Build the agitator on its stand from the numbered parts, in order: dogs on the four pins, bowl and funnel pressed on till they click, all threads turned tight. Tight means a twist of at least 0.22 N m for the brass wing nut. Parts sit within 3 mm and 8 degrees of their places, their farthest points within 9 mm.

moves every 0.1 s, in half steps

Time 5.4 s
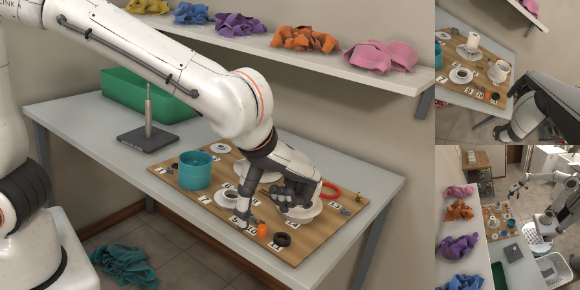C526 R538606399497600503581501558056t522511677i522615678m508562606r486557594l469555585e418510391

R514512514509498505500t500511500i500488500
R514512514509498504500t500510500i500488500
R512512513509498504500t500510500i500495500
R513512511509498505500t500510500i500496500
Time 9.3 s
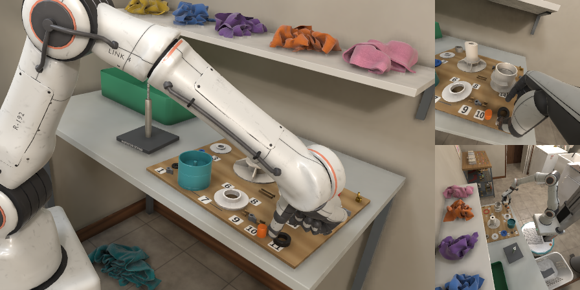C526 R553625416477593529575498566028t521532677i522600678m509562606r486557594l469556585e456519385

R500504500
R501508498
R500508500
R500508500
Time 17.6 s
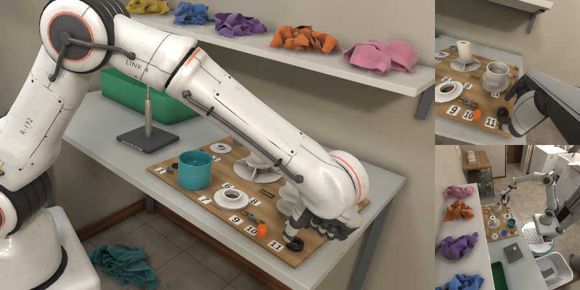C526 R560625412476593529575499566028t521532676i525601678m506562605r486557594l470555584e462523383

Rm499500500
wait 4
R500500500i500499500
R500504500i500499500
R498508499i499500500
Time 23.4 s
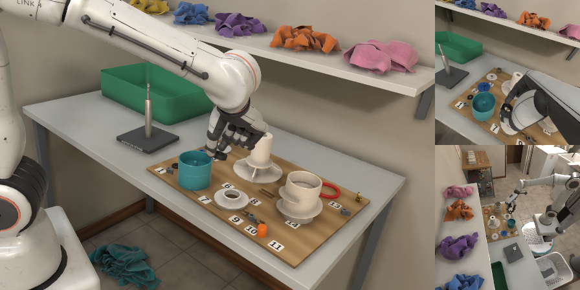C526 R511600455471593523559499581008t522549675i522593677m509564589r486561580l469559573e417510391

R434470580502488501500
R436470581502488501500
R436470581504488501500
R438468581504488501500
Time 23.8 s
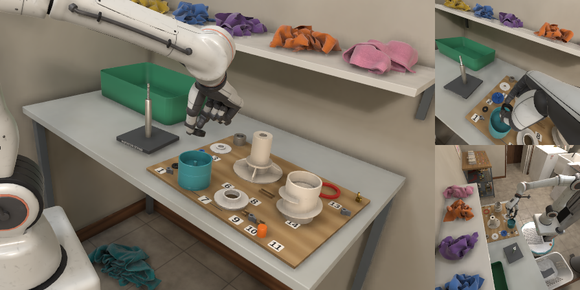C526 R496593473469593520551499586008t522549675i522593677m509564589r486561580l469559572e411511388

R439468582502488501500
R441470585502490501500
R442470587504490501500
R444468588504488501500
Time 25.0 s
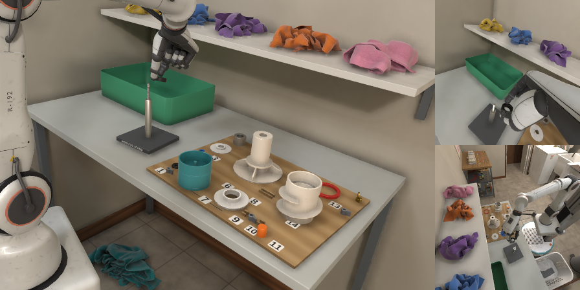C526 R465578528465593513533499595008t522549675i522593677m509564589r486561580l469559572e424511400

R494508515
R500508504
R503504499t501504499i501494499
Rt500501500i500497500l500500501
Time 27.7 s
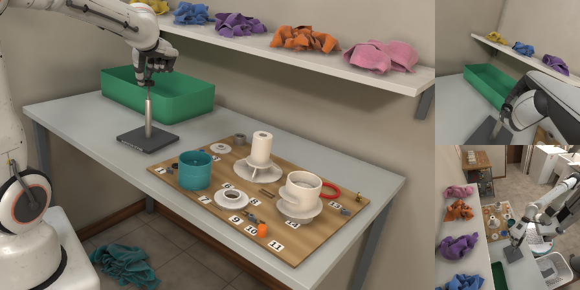C526 R454585532481592535532473591008t521548676i521593677m509563594r486560584l469558576e417511389

R501526496
R501520498m500500501l501500500
R499514497t500503499i500497499r500500501l501500501
hold
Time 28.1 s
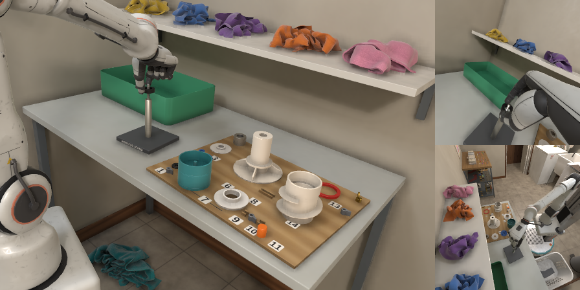C526 R454590532480592535532472591008t521548676i521593678m510563594r486559584l469558576e417510390

hold
Rt500502500
hold
hold
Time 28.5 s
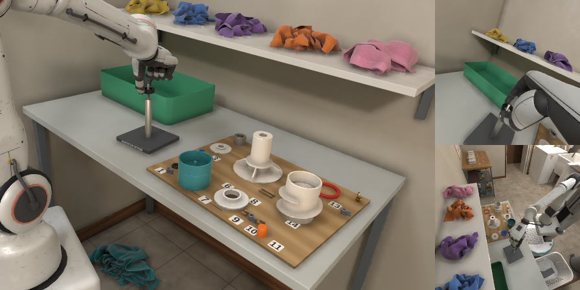C526 R454590532481592535532472591008t521548676i521593677m510563594r486559584l470558577e417510390

hold
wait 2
R501492498
R501484498
R501474498
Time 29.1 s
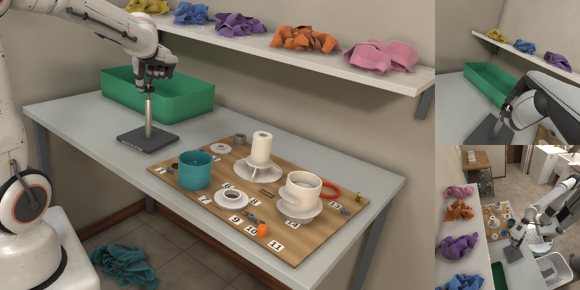C526 R454589532481592535532472591008t521548676i521593677m510563594r486559584l470558577e417511390

R501468498
R501466496
R503468497
R508474495
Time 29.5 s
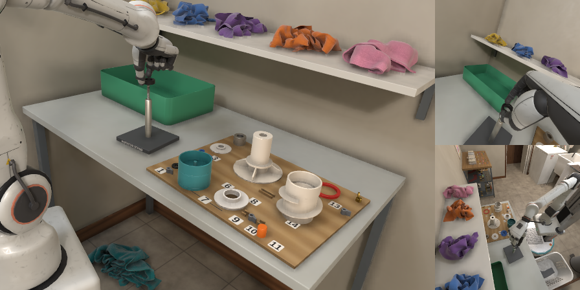C526 R455582532481592535532472591008t521548676i521593677m510563594r486559584l470558577e416511388

R516480491
R525488490
R528494489
R528500487
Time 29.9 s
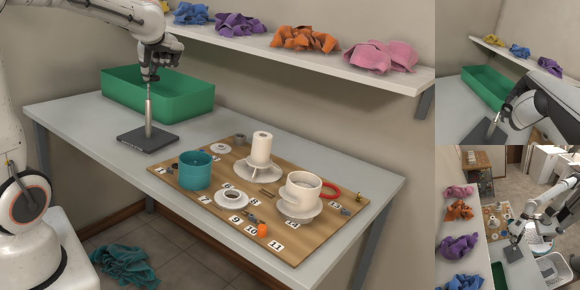C526 R459579530481592535532472591008t521548676i521593677m510563594r486559584l470558577e416511388

R528502489
R521514491
R513524494499500502500
R506536496t500503499i501496499
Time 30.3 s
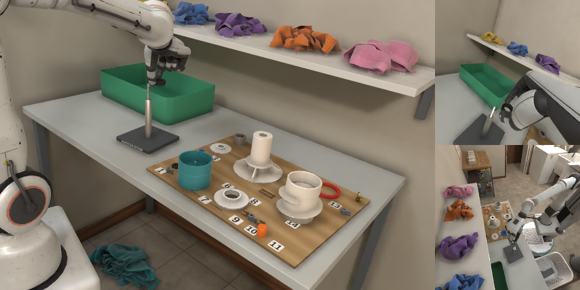C526 R464582529480592535532473591008t521548676i521593677m510563594r486559584l470558577e417511390

R503542497i501497500
R501552498
R501558498t500502500
R499562497i500496499
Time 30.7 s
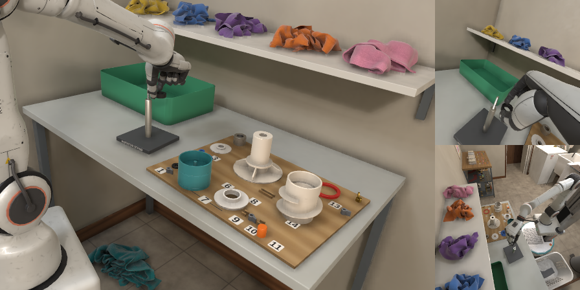C526 R464594529480592534532473591008t521549676i522594678m510563594r486559584l470558577e419511393

R501562498500500500500
R501562498t500503499
R501562498
R499564497t500504499i500495499
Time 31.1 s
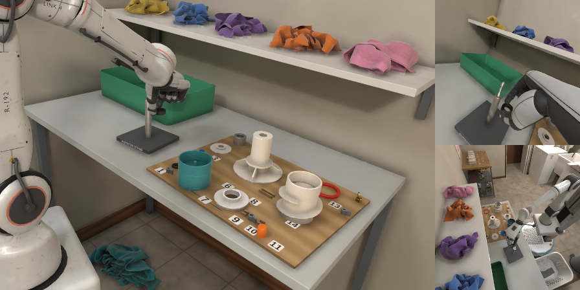C526 R464608529479592534532473591008t521549676i522593678m510563594r486559584l470558577e422511398

R501562498t500505499i500494499m500500499r500500498l500500499
R501556498499500502500t500506499i501493499m500501497r499501497l500501498
R501550496t500507498i501492498m500501497r499501497l500501497
R501540496t500504499i501494499m500501497r500501497
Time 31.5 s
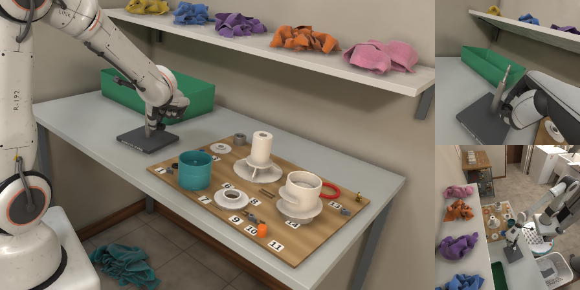C526 R464621529478592534532474591008t521549676i522593678m510563592r485560582l469559574e427512405

R499532497t500503499i500495499m500500499r500500499
R498522499t500501499i500497499m500499502r500500501l501499501
R499514497m499499504r500499503l501499503
Rt500501500i501498499m499499505r500499504l501499503
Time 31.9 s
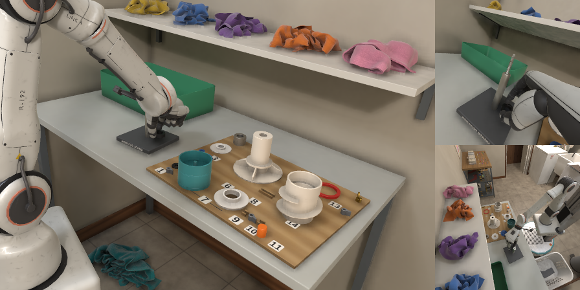C526 R464627529479592534532474591008t521548676i521593678m509563593r486560582l469558575e429513408

Rt500502500l501499503
Ri500497499m500500502
Rt500503499i500496499
hold
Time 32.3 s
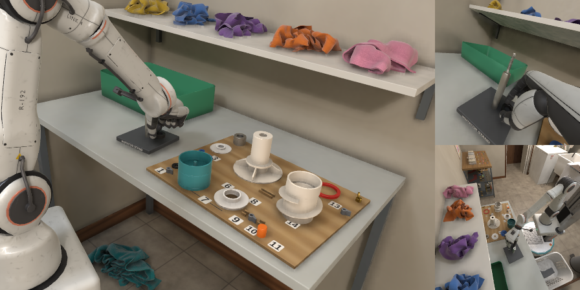C526 R464627529479592534532474591008t521549676i522593678m509562596r486559585l470557578e429513408

R501502498l500500499
R501506498m500501500
R501508498r500500499
R501508498
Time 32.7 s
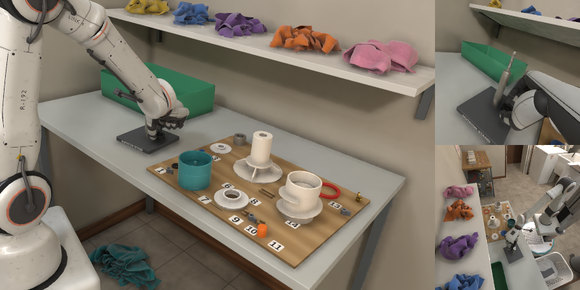C526 R464628529479592534532474591008t521549676i522593678m509563595r486559585l469557577e429513409

R501508498
R499508497
R499498497t500503499i500495499m500500499l501501500
Rr500500499l501501499
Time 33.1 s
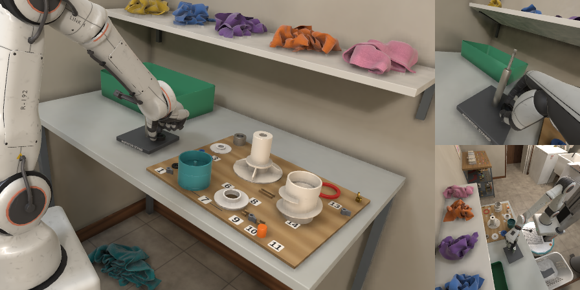C526 R464629528479592534532474591007t522550676i522594678m509563595r486559584l469557577e429513409

Rm500500498r500501499
hold
Ri501495499r500500499
hold
Rt500502500i500497500
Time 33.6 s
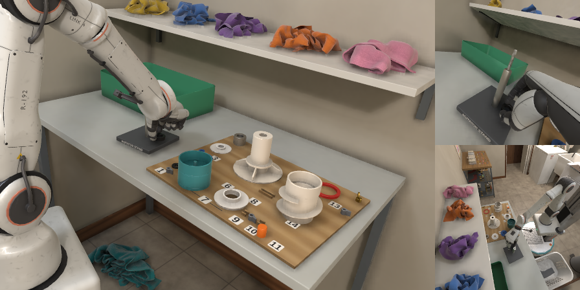C526 R464629529479592534532474591008t522549676i522593678m509563593r486559583l470558576e429513409

Rt500501500i500499500
Rt500499500i500501500r500500501
Rt500498500i500502500
Rt500497500i500502500
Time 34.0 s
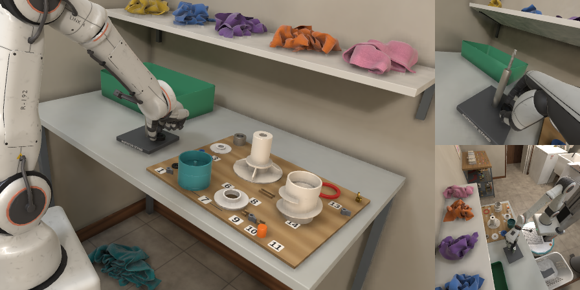C526 R464629529479592534532474591009t522549676i522594678m509563593r486559584l470558576e429513409

Rt500496500i500503500
Rt500488501i500507500m500500503r500499502l500499502
Rt500482501i500507500m500498505r500498504l500500504
R499498497t500481501i500504500m500500508r500497505l500500504
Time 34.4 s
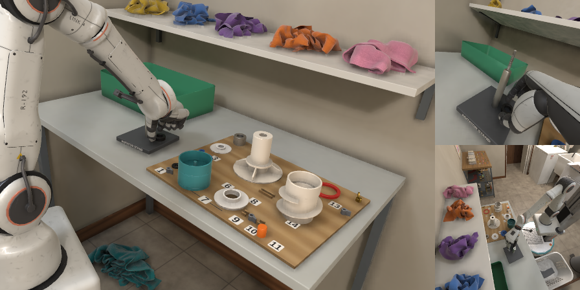C526 R464629529479592534532474591017t522543676i522600678m509562595r486559585l469557577e429513409

Rt499483501i500499500m500500508r500498504l500500504
Rt498485501m500501506r500500503
Ri500499500r500500503l500500502
R499502497t498488501m500500502l500499502
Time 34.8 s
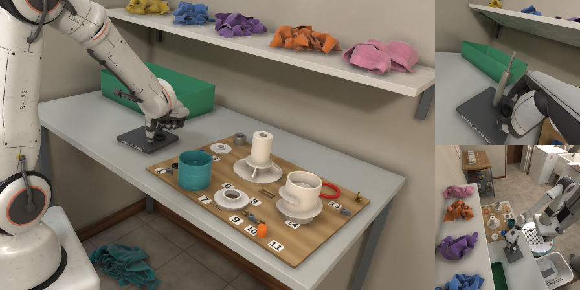C526 R464628529479592534532474591029t523532676i522601678m509562604r486557591l469557582e429513409

R501494498494498504500r500500503
R502486501491498507500t498491501l501499501
R508484507486500510500t498496501l501499501
R513484511482500513500t500507500
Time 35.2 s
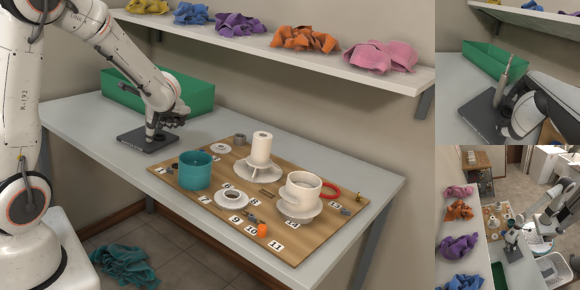C526 R464626529474593527532482593039t520521677i522601678m509562605r486557594l470556584e430513409

R515486510482498515500t501509500
R514488507483498511500t501508500
R512492507486500508500
R507494503492500504500t500502500
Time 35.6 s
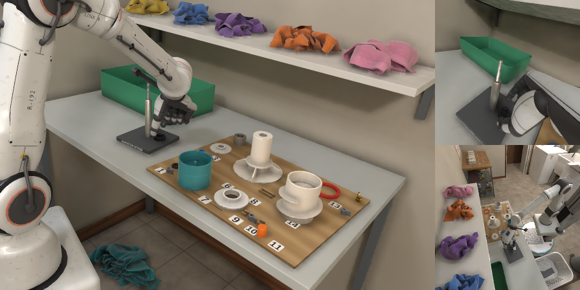C526 R467624531466593516532496595030t521530677i522601678m509562605r486557594l470555584e433515414

R503498499497500501500
hold
hold
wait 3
R501500498
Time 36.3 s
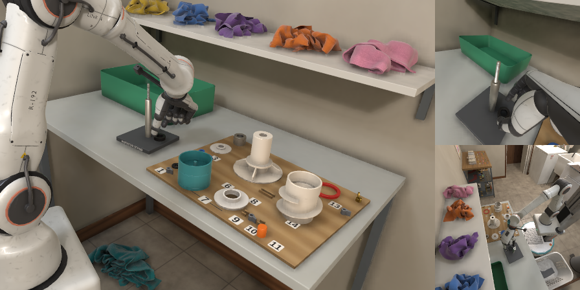C526 R467624531465593514532498595029t521532677i522601678m509562605r486557594l470555584e434515415

R501504496
R501508496
R501508496
R501508498
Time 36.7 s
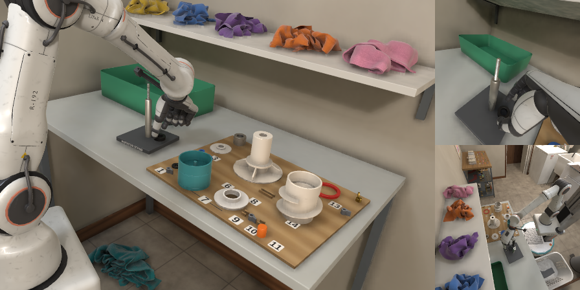C526 R467626531465593514532498595029t521532677i522601678m509562605r486557594l470555584e434515415

R499510497
R499512497
R499510497
R501510498
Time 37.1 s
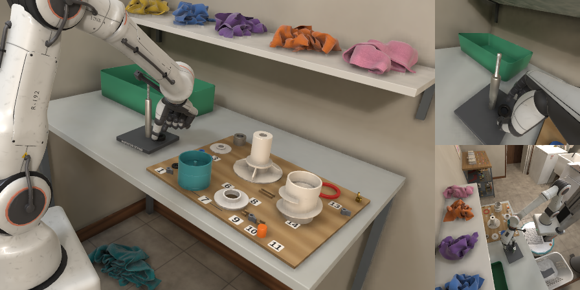C526 R467628531465593514532498595029t521532677i522601678m509562605r486557594l470555584e435516416

R501510498
R500510496
R499498497
hold
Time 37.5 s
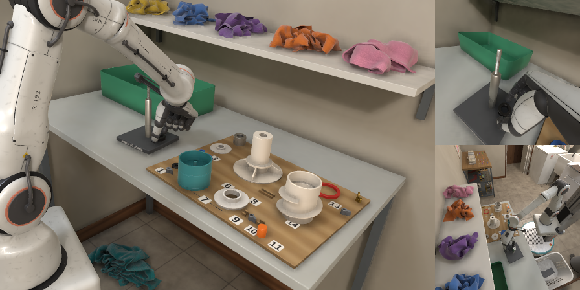C526 R467630531465593514532499595028t522532677i522601678m509562605r486557594l470555584e435516417

hold
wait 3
Rt500501500
Rt500506500i500494500
Rt500512500i500488500
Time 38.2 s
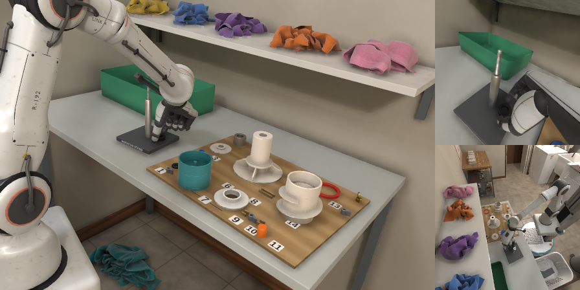C526 R467630531465593514532498595023t522535677i522598678m509562605r486557594l470555584e435516417

Rt500503499i500497499r499501499
Rt500506498i500494498m500500496r499501496l500501497
Rt500506498m500499495r500500496l501501496
Rm500500495r500500496
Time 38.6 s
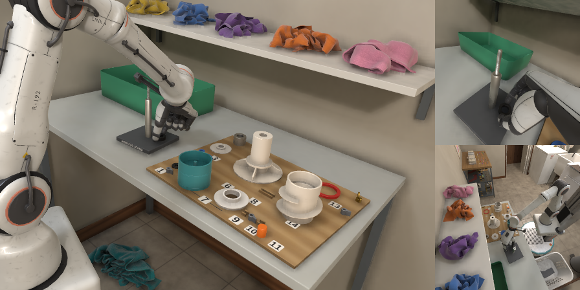C526 R467630531465593514532498595018t522539676i521595677m509561601r486557590l470556581e435516417

Rt500504500i501496500m500500495r500500496l501501497
Rt500503500i500498500m500500495r500500496l500501497
Rm500501496r500501497l500501497
Rm500501499r500502498
